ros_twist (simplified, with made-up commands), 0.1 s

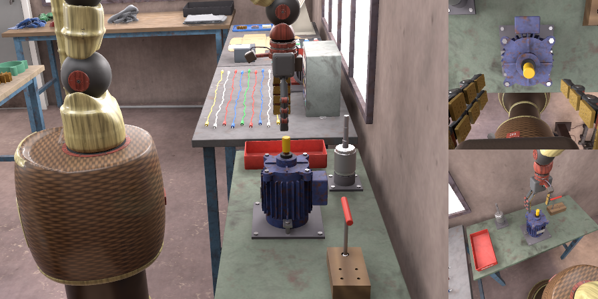R 518 -133 295, -1 1 -100, -22 -98 -1, 110. Base. Camera 153 -1464 796, 14 91 -39, 98 -18 -5

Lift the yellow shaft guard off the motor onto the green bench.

twist: {linear: {x: -0.001, y: -0.019, z: -0.006}, angular: {x: 0.00, y: 0.00, z: 0.00}}
gripper: {position: 0.084}
cmd_vel: {linear: {x: 0.000, y: 0.000}, angular: {z: 0.00}}
